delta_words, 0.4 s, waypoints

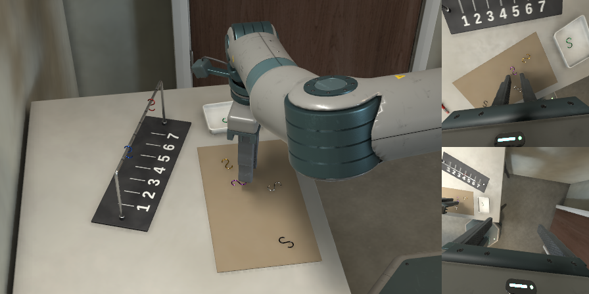R -31 572 1335, 0 100 0, -13 0 99, 128. L 39 889 935, -1 100 1, 24 -1 97, 26. Camera 927, -1 67 74, 100 1 0

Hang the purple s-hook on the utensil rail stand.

R away 1 tipaway 0 L right 1 down 27 near 2 tipnear 1 cw 2 tipright 1
